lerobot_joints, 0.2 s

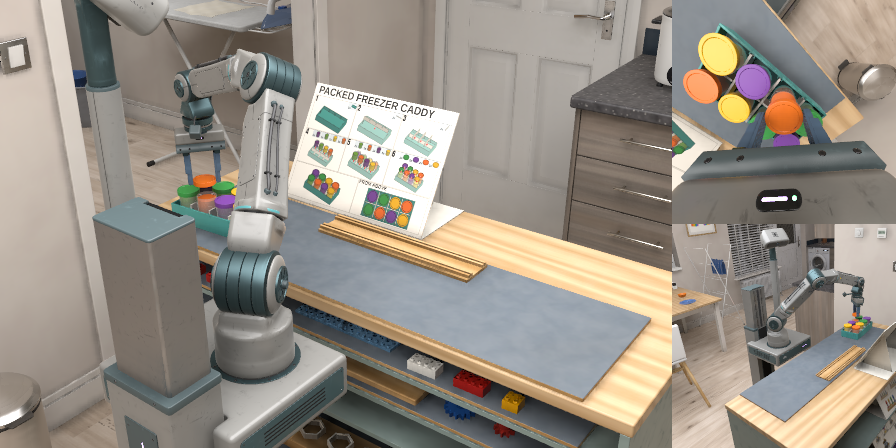R joints -25 40 48 83 -31 71 28, 381 464 128, 0 -1 -100, -76 65 -1, 53. Torso joints 491. Base. Camera -840 -948 910, 69 57 -44, 63 -78 -2
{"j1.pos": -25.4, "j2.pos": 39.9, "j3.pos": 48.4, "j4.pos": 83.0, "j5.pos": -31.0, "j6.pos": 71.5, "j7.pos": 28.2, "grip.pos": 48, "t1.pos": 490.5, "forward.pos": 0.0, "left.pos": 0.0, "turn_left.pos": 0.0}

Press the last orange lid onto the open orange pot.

{"j1.pos": -25.1, "j2.pos": 39.9, "j3.pos": 48.2, "j4.pos": 83.9, "j5.pos": -31.1, "j6.pos": 70.6, "j7.pos": 28.3, "grip.pos": 36, "t1.pos": 490.5, "forward.pos": 0.0, "left.pos": -0.1, "turn_left.pos": 0.0}
